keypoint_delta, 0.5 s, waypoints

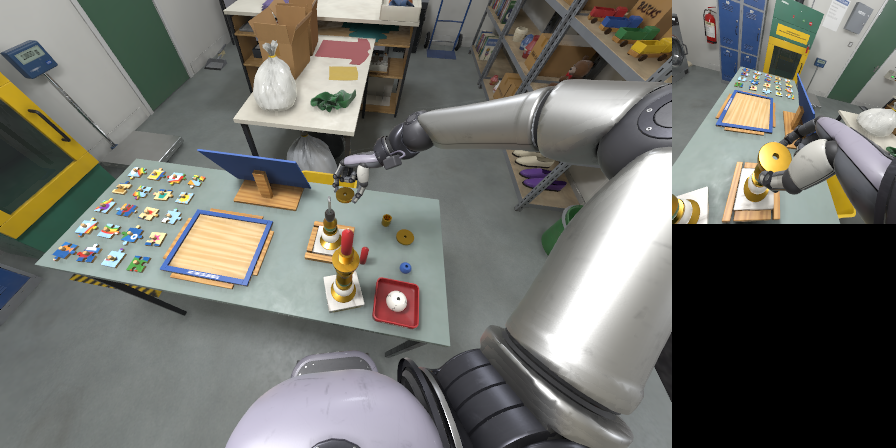R 21 412 359, -29 87 -40, -80 1 60, 26, tips 13 12 105, 12 63 105, 6 38 53, -9 36 47. Base. Head -5 57. Camera 680, 0 84 55, 100 0 0

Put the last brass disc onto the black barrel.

R464511513486500510510499492t501509499i501490498m500500500r500500500 B500500500 E501499
